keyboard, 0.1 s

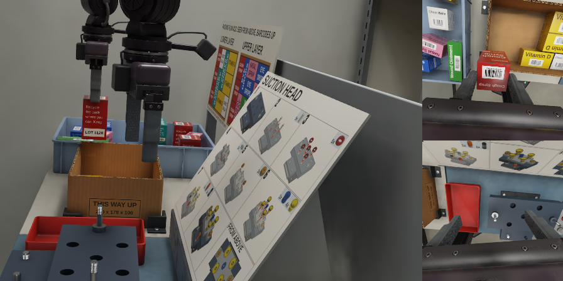R -88 190 797, 0 100 0, 33 0 -94, 110. L -245 194 1245, 0 100 1, 17 1 -99, 54. Base. Camera 409, 2 22 98, 100 -9 0

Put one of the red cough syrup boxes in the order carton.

L> d1 s2 x6
